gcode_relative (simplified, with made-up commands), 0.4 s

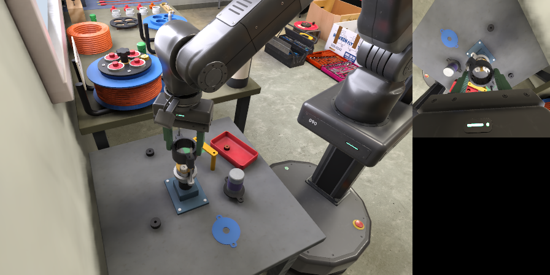R 599 -149 865, 1 0 -100, 65 -76 0, 57. Base. Camera 818 179 1265, -47 -55 -69, -78 62 4

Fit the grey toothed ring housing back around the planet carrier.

G91 G1 X0.0 Y-0.2 Z-31.1 A0.0 B0.0 C0.0 S46.8
